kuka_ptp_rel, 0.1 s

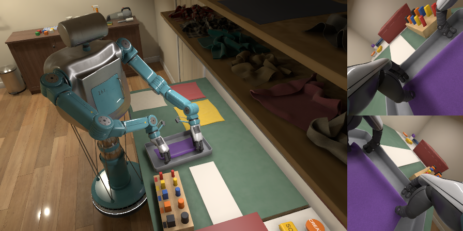R joints 67 5 -106 76 30 -81 116, 486 -27 26, 0 0 -100, 90 -44 0, 35, tips 15 22 124, 21 72 125, 4 72 125. L joints 45 9 -31 51 42 -51 -27, 600 130 25, 0 0 -100, -79 62 0, 36, tips 15 -21 124, 21 -72 126, 4 -72 125. Torso joints 367. Base. Camera 1078 -771 1033, -45 66 -60, 85 53 -6

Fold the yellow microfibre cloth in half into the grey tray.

R: PTP_REL {A1 0.32, A2 0.32, A3 0.21, A4 0.53, A5 0.18, A6 -0.25, A7 -0.18}
R: GRIP(41.2)
R: SET_thumb({thumb_x -0.2, thumb_y -4.0, thumb_z 0.2})
R: SET_index({index_x 0.1, index_y 3.7, index_z 0.3})
R: SET_middle({middle_x -0.4, middle_y 3.6, middle_z -0.3})
L: PTP_REL {A1 -0.08, A2 0.30, A3 0.00, A4 1.12, A5 -0.24, A6 -0.75, A7 0.66}
L: GRIP(41.3)
L: SET_thumb({thumb_x 0.1, thumb_y 3.7, thumb_z -0.2})
L: SET_index({index_x 0.0, index_y -4.2, index_z 0.0})
L: SET_middle({middle_x -0.3, middle_y -3.9, middle_z -0.5})
